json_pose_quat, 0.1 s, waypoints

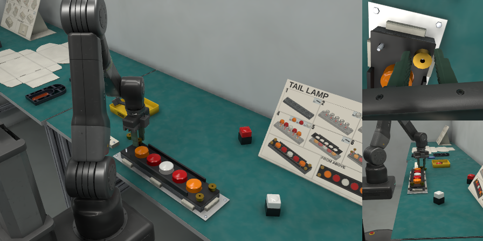R 373 174 57, 0 0 -100, 96 29 0, 32. Base. Camera -335 -735 902, 60 58 -55, 69 -73 -2
{"arm": {"position": [0.373, 0.174, 0.057], "rotation": [0.002, -0.597, -0.802, 0.000], "gripper": 0.032}, "base": [0.000, 0.000, 0.000]}

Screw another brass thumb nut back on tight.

{"arm": {"rotation": [0.002, -0.385, -0.923, 0.001]}}
